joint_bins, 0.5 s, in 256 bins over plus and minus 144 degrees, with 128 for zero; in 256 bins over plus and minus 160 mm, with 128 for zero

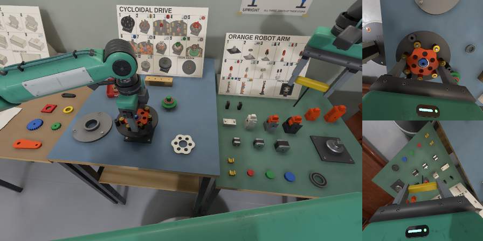R joints 123 76 -94 124 -68 108 -87, 409 -376 237, 1 1 -100, 67 74 1, 71. L joints 88 32 -83 113 90 -96 -22, 500 82 84, 0 0 -100, 97 -24 0, 87. Torso joints 504. Base. Camera 131 -12 490, 63 -9 -77, -14 -99 0

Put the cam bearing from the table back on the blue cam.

128 128 128 128 128 128 128 142 130 128 130 127 130 126 128 203 128 128 128 128
